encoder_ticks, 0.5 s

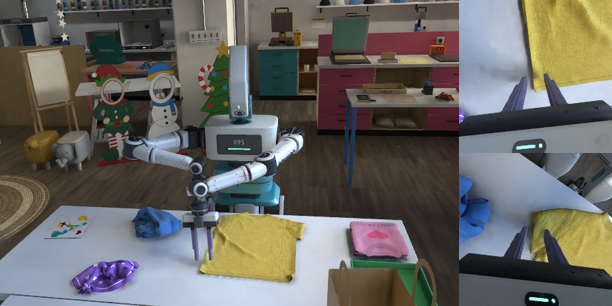R joints 99 43 -105 130 -89 75 65, 322 -128 796, -3 8 -100, -34 94 8, 42. L joints 88 -17 -96 39 -102 80 58, 596 -80 795, 26 8 -96, -2 100 8, 42. Torso joints 256. Base. Camera 1919 276 1725, -92 -17 -35, -16 99 -4
3171,2542,853,3523,1038,2897,2787,42,3052,1859,951,2488,887,2963,2706,42,256,0,0,2048

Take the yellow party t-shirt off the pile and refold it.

3156,2539,826,3520,1006,2872,2790,42,3033,1849,941,2470,878,2942,2703,42,253,0,0,2048
